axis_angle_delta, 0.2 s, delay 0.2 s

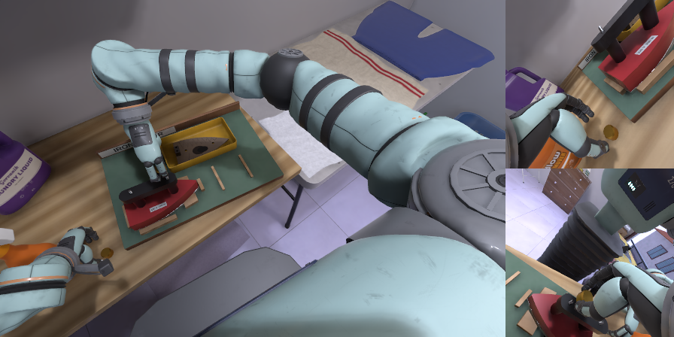R 408 -4 169, 0 1 -100, -98 21 0, 15, tips 14 23 104, 18 51 106, 3 51 105. L 358 201 49, 0 0 -100, -100 2 0, 45, tips 13 -10 105, 17 -68 106, 3 -68 105. Base. Camera 88 -33 620, 43 -27 -86, -49 -87 3

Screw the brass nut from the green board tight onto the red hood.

right position: 0.1 0.1 0.0; rotation: -0.02 -0.01 1.00 48.4; gripper: 0.0; thumb: 0.2 1.5 -0.5; index: -0.1 -0.9 -0.3; middle: 0.0 -0.6 -0.2
left position: 0.0 0.0 0.0; gripper: 4.5; thumb: 0.0 0.0 0.0; index: 0.0 0.1 0.0
base: 0.0 0.0 0.0
